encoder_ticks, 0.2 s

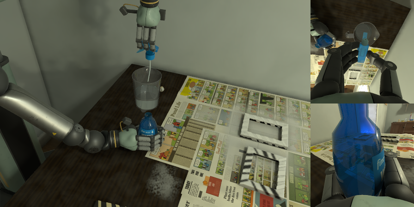R joints 17 -8 -24 29 -9 42 84, 615 63 802, 85 53 -1, 53 -85 0, 14, tips 0 -21 142, 23 11 143, 0 10 143, -23 10 143. L joints 112 34 -128 106 -67 12 77, 500 233 1047, -6 9 -99, -15 98 10, 15, tips 0 18 144, 23 -14 146, 0 -16 146, -23 -17 146. Torso joints 871. Camera 819 -552 1464, -27 73 -63, 93 36 2
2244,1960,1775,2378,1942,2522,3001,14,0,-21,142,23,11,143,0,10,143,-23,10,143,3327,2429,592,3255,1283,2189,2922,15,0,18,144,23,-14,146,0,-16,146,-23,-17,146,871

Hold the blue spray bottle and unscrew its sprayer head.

2247,1959,1774,2372,1942,2526,3002,12,0,-20,141,23,12,143,0,11,143,-23,11,143,3257,2413,596,3221,1296,2139,2916,1,0,-5,133,23,-4,142,0,-4,142,-23,-3,141,872
